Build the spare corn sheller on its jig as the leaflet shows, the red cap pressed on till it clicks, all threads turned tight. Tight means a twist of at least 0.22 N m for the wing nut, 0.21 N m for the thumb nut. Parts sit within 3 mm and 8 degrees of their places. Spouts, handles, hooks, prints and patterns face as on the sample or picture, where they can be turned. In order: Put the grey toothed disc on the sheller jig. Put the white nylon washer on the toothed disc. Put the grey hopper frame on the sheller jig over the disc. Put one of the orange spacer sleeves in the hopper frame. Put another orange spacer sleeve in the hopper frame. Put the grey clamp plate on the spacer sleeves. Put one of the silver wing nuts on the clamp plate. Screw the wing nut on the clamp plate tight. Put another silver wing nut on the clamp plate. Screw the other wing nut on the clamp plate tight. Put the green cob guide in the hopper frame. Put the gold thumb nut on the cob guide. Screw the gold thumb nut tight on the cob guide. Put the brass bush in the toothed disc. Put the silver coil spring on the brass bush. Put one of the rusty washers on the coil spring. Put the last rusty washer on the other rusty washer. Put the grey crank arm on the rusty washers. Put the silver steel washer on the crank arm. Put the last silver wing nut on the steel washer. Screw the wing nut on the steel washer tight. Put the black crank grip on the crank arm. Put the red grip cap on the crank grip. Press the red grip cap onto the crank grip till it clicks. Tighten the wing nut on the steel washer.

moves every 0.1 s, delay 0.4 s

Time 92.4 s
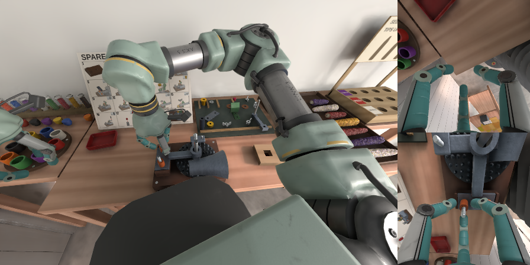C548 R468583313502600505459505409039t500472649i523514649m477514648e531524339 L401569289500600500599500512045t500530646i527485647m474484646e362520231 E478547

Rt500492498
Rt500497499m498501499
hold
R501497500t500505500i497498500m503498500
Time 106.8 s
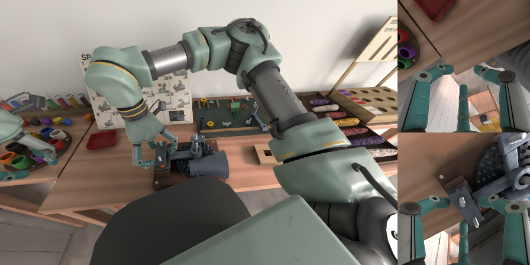C548 R466585306514599493561486422058t500463639i532519640m469518638e523522336 L401569289500600500599500512045t500530646i527485647m474484646e362520231 E478547

R501485500
hold
R502494499
hold
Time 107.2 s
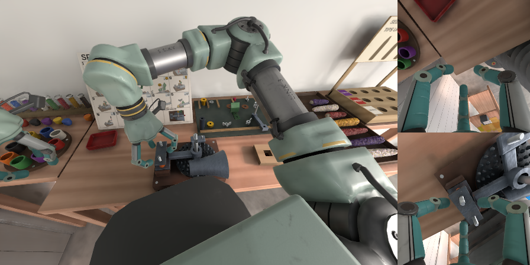C548 R466584306514599493561486422058t500463638i532518639m469518638e523521336 L401569289500600500599500512045t500530646i527485647m474484646e362520231 E478547

hold
hold
Rm499501501
Rt500494504i505503503m494504504
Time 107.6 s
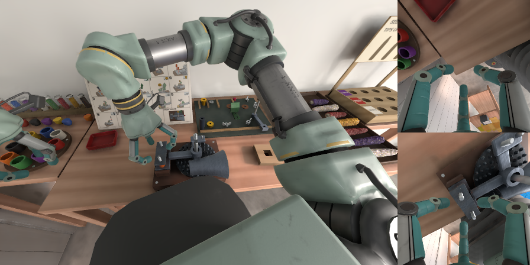C548 R466580306514599493561486422058t500463638i532518639m469518638e524518335 L401569289500600500599500512045t500530646i527485647m474484646e362520231 E478547

Rt500481509i517510509m482510509
Rt500467509i528516509m472516509
Rt500465504i531518504m469518504
hold
Ri511507498m489506498
Rt500496499
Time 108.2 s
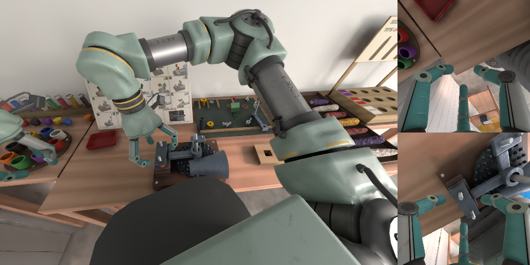C548 R466580306514599493561486422074t500455643i539522643m461523643e524518335 L401569289500600500599500512045t500530646i527485647m474484646e362520231 E478547

hold
hold
R501493500t500505500i497498500m503498500
R501487500t500512500i490494500m510494500
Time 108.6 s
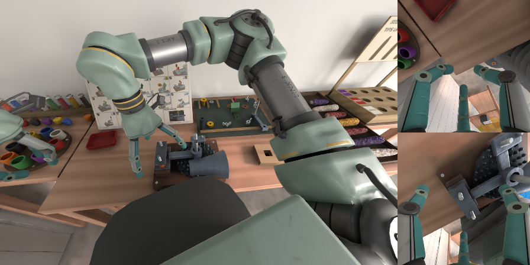C548 R466580306514599493561486422142t500420647i570540647m430540647e524518335 L401569289500600500599500512045t500530646i527485647m474484646e362520231 E478547

R502480500t500511500
R503477501t500509499i491495499m509495499
R507476505500501501500t500506499i491495499m509495499
R510478510501502501500t500505500i491495500m509495500
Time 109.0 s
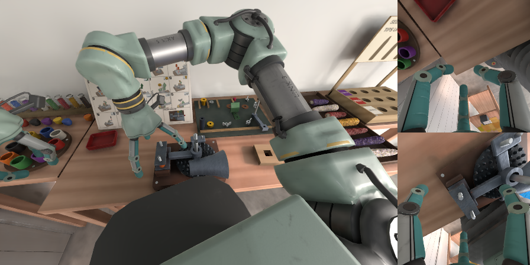C548 R466579306514599493561486422141t500422647i568539647m432539647e524518335 L401569289500600500599500512045t500530646i527485647m474484646e362520231 E478547

R516483516501503501500t500505500i490494500m510494500
R521489521501504501500t500507500i490494500m510494500
R526496526501505501500t500508500i490494500m510494500
R529501530502505501500t500508500i490494500m510494500
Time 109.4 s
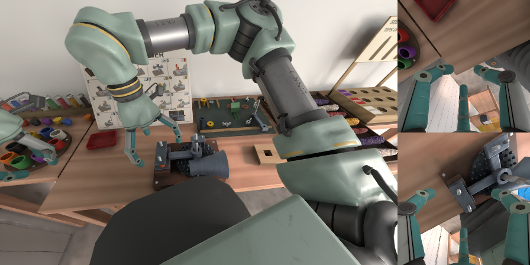C548 R467573306514599493561486422116t500433647i556533647m443532647e525514333 L401569289500600500599500512045t500530646i527485647m474484646e362520231 E478547

R531504532502505501500t500508500i490494500m510494500
R531505532502505501500t500508500i490494500m511494500
R532505530501506501500t500508500i490494500m511494500
R533505529502506501500t500512500i489494500m511494500
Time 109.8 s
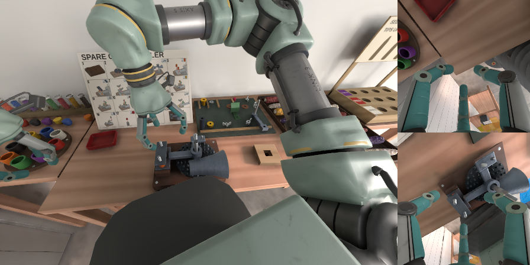C548 R474569314512599494557488419089t500443647i543525647m457525647e534511334 L401569289500600500599500512045t500530646i527485647m474484646e362520231 E478547

R534505528502506502500t500512500i489494500m511494500
R535505527502505502500t500512500i489494500m511494500
R536505526502505502500t500512500i489494500m511494500
R537505525501506501500t500512500i495497500m505497500
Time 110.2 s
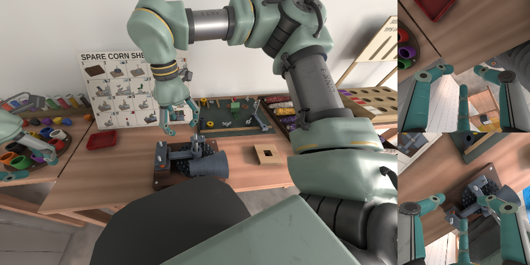C548 R482571324510599495553490416066t500452647i533519647m468518647e546513336 L401569289500600500599500512045t500530646i527485647m474484646e362520231 E478547

R537505524501506501500t500512500i495497500m505497500
R538505523501506501500t500510500i499499499m502499499
R538505521502506501500t500505498i490494496m510494496
R539505520502506501500t500503500i499499500m501499500
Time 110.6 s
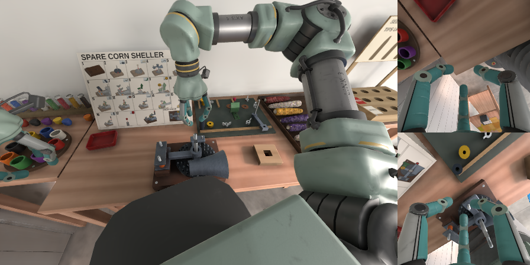C548 R495573334508600496547493412033t500469647i518511647m482510647e559515336 L401569289500600500599500512045t500530646i527485647m474484646e362520231 E478547

R540505519502506502500t500505498i495497497m505497497
R541504518501506502500t500512495i488493493m512493493
R541505516501505502500t500501500i500500501m499501500
R541505514501505501500t500502499i497498499m503499499
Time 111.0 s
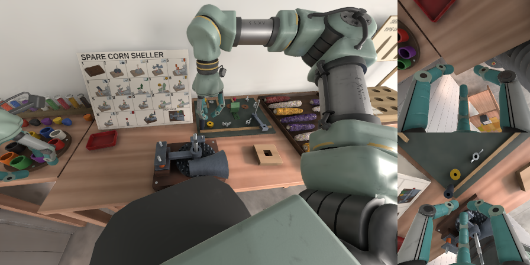C548 R507575342506600497540495409016t500480646i512507645m488507645e572518334 L401569289500600500599500512045t500530646i527485647m474484646e362520231 E478547

R541505513502505501500t500495503i508505504m492505504
R542504512502506501500
R543504511502506501500i506504503
R543505510501506501500t500499501
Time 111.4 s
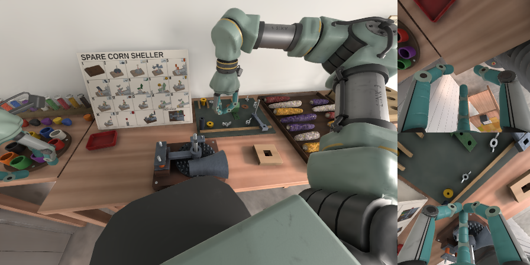C548 R520577349503600498534497406006t500487644i508504644m492504643e584521330 L401569289500600500599500512045t500530646i527485647m474484646e362520231 E478547

R542506509501505501500
R539508509501505501500
R532512507501504501500
R524516505501504501500
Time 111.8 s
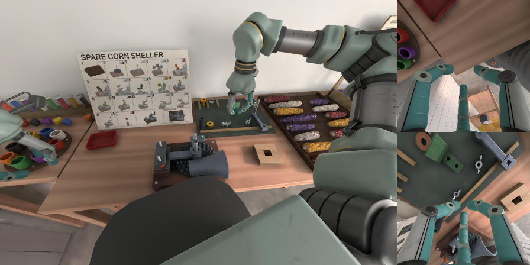C548 R534579353502600499528499404017t500483646i514508646m486508646e596525325 L401569289500600500599500512045t500530646i527485647m474484646e362520231 E478547

R515520503
R508520501
R504518500
R501514499
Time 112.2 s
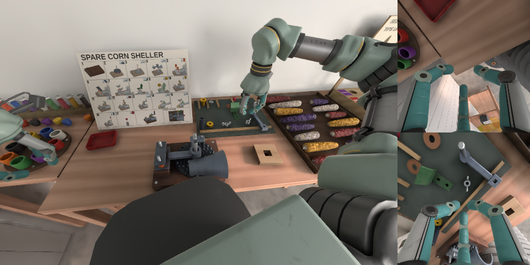C548 R547583356500600500523500403018t500483647i514508647m486508646e605529319 L401569289500600500599500512045t500530646i527485647m474484646e362520231 E478547

R500508499
hold
hold
hold
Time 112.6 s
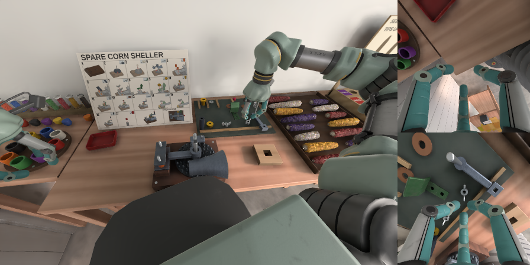C548 R550590357500600500521500402018t500483647i514508647m486508646e608534317 L401569289500600500599500512045t500530646i527485647m474484646e362520231 E478547

hold
R500499499
hold
hold
hold
hold
R499498498
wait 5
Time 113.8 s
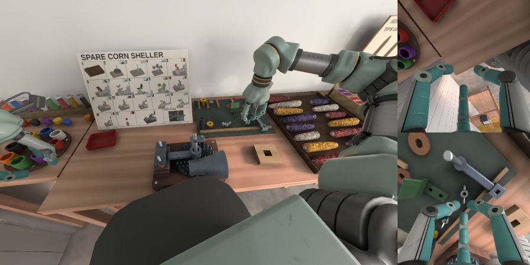C548 R550591357500600501521501402018t500483647i514508647m486508646e608535317 L401569289500600500599500512045t500530646i527485647m474484646e362520231 E478547

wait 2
R500507499
R500514499499501500500
R500520498e498505503
R500519499
R500513499
hold
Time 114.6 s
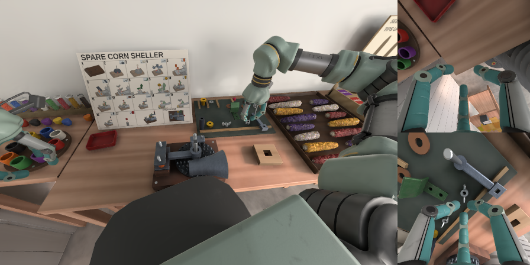C548 R550592357500600501521501402018t500483647i514508647m486508646e608535317 L401569289500600500599500512045t500530646i527485647m474484646e362520231 E478547

hold
hold
hold
Rt500505500i495497500m504498500
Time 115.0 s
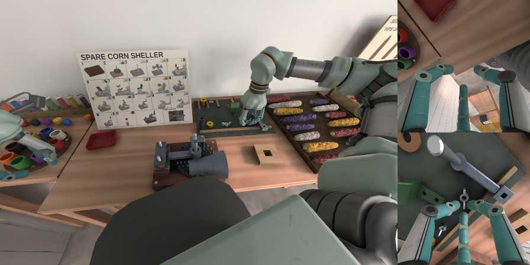C548 R549598357500600499520500402018t500483647i514508647m486508646e608537318 L401569289500600500599500512045t500530646i527485647m474484646e362520231 E478547

hold
Rt500505500i495497500m504498500
Rt500505500i495497500m504498500
Rt500505500i495497500m504498500
Rt500503500i497498499m504498500
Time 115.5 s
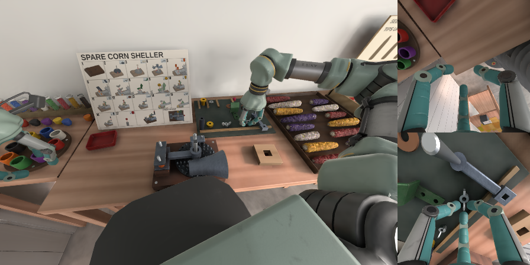C548 R550599357500600500520500402013t500486647i513507647m487507647e608537318 L401569289500600500599500512045t500530646i527485647m474484646e362520231 E478547

Rt500499500i499499499m504497500
Rm504497500
Rt500506497i492495496m504498497
Rt500511495i488493493m508496494
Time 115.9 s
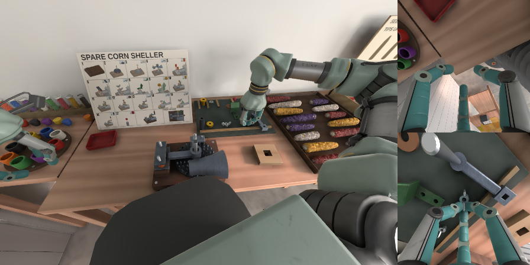C548 R550599357500600500520500402003t500491647i508505648m492505647e608537318 L401569289500600500599500512045t500530646i527485647m474484646e362520231 E478547

Rt500511495
Ri490493494
Ri490492494
Rt500508496
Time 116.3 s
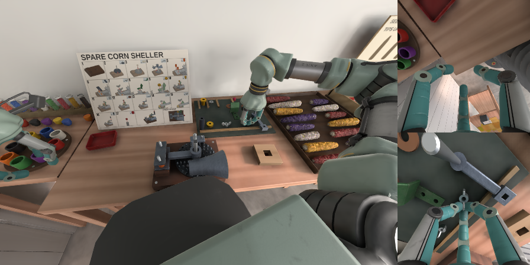C548 R550599357500600500520500402002t500490647i508505647m494503647e608537318 L401569289500600500599500512045t500530646i527485647m474484646e362520231 E478547

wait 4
R499488499
R498477498500498500500i490491494
R493466497500492500500
R486462495500484500500
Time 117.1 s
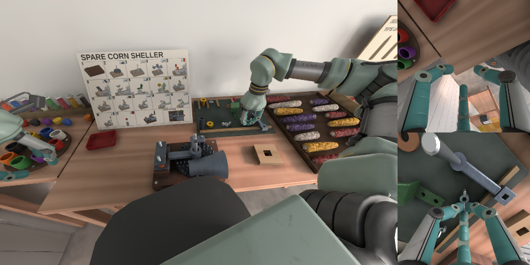C548 R550599357500600500520500402000t500492647i507505647m494503646e608537318 L401569289500600500599500512045t500530646i527485647m474484646e362520231 E478547

R474467492500470500500
R463474489500458500500
R455482487500448500500
R452486486501444500500i491490493
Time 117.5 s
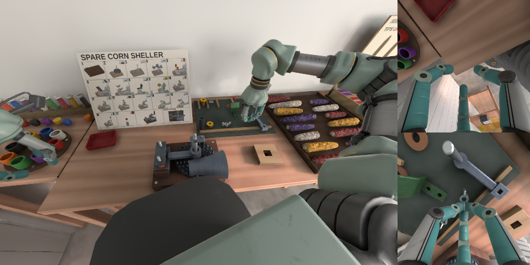C548 R548592357500600499525500403000t500492647i507505647m494503646e608535318 L401569289500600500599500512045t500530646i527485647m474484646e362520231 E478547

R451488485501442500500
R451489484500442500500t500510494i489489491m509495494e462479517
R452489482500442500500t500512494i487489491m510494494
R454489480500442500500i487488490m510494493
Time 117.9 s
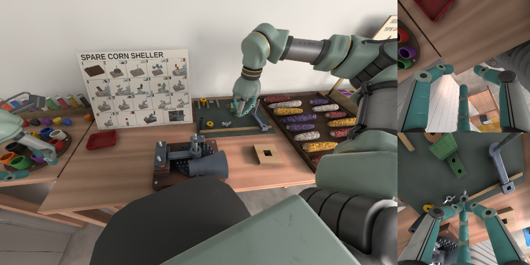C548 R536584354500600499567500425000t500492647i507505647m494503646e601528322 L401569289500600500599500512045t500530646i527485647m474484646e362520231 E478547

R456489477500442501500
R457489475500441501500
R458488474500441501500m510495494
R459488473500441500500
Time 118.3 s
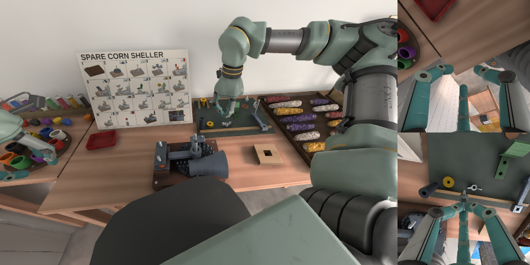C548 R520580348501600500599499483000t500492647i506504647m495503645e589521328 L401569289500600500599500512045t500530646i527485647m474484646e362520231 E478547

R460488472500442500500
R461489470500442500500
R462489468500442501500
R463489466500441500500
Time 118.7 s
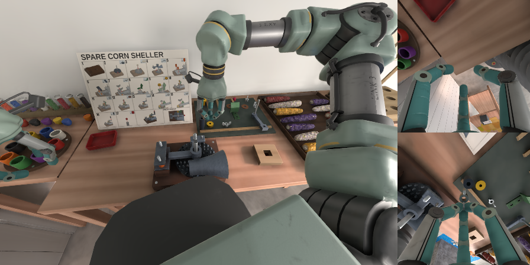C548 R507577341500600500591500542000t500492647i507504647m495503645e577516331 L401569289500600500599500512045t500530646i527485647m474484646e362520231 E478547

R465489464500441500500
R466489462500441500500
R467489460500442501500
R469489459499442500500
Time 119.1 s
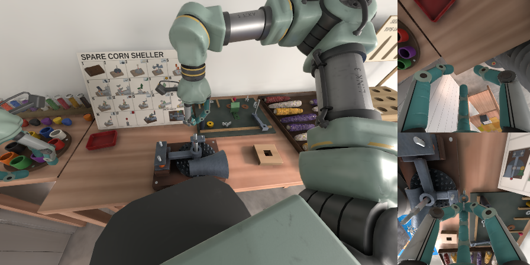C548 R492573330500600500536500593000t500492647i507504647m495503645e564511333 L401569289500600500599500512045t500530646i527485647m474484646e362520231 E478547

R471490461500445500500t501511494i489488491m507496496
R474491465500451500500t500509495i491490493m504498498
R481498475500464500500
R489505485499478500500t501510495
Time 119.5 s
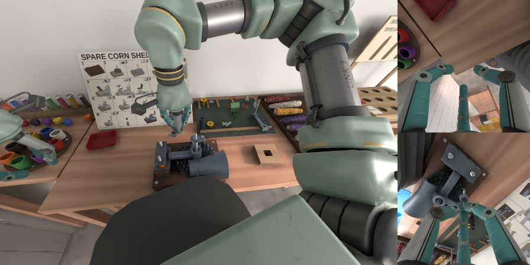C548 R481570318500600501469499595000t500492647i507504647m495503645e551506332 L401569289500600500599500512045t500530646i527485647m474484646e362520231 E478547

R496507493499490500500m505497497
hold
hold
R502499499500500501500t501511494i490489492
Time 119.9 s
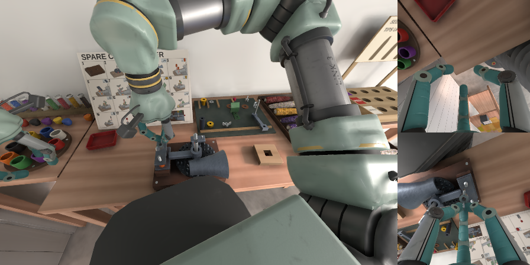C548 R473568308500600501427500569000t500491647i507504647m494503646e539503330 L401569289500600500599500512045t500530646i527485647m474484646e362520231 E478547

hold
Rm506497497
R501499500i489488492
Rt501511494m506496496
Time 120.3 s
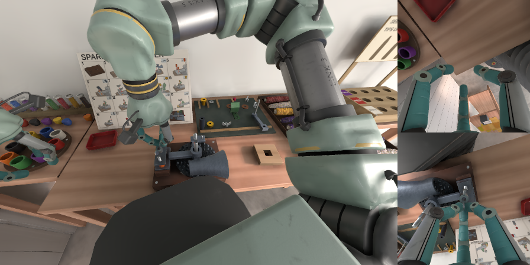C548 R471570306500600500421500562000t500492647i507504647m494503646e537504331 L401569289500600500599500512045t500530646i527485647m474484646e362520231 E478547

Ri489488491
Rt501512494m507496496
Rt501512494
Rt501511494
hold
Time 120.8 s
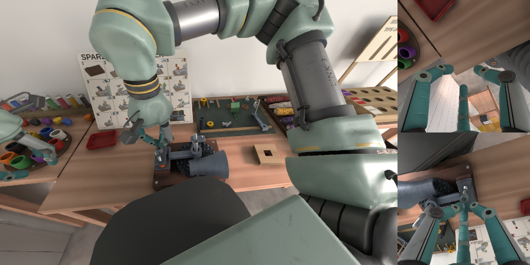C548 R471570306500600500421500562000t500492647i507504647m494503646e537505331 L401569289500600500599500512045t500530646i527485647m474484646e362520231 E478547

hold
R502499500
R503499500
hold
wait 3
